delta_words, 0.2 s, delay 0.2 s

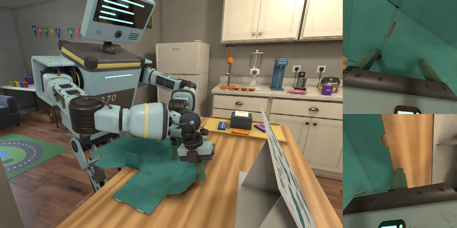R 104 395 524, 26 96 -10, 88 -28 -38, 0. L 25 409 732, -1 100 0, -23 0 -97, 110. Base. Camera 1274, 0 30 95, 100 1 0

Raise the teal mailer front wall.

R left 24 up 26 away 13 tipaway 0 open 1 L down 16 near 2 tipaway 0 B500500500
